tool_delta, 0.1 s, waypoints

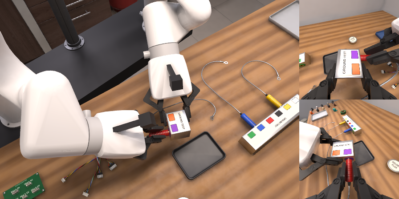R -13 521 219, 78 58 25, 19 17 -97, 15. L 42 532 275, 15 57 -81, -98 0 -18, 51. Camera 659, -4 85 52, 100 4 0

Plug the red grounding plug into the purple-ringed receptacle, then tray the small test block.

R500500500501500500486 L500500500501500500490
